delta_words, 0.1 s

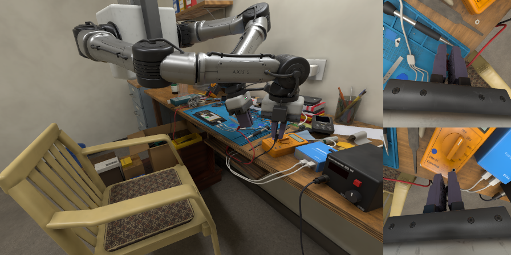R 227 253 455, 1 100 6, 85 2 -52, 7. L 166 266 561, 28 94 -20, -57 0 -82, 7. Base. Camera 331, -4 43 90, 100 10 0

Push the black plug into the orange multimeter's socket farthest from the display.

R right 2 down 7 near 1 tipnear 1 ccw 1 tipleft 1 close 7 L right 0 tipaway 0 close 7 B500500500
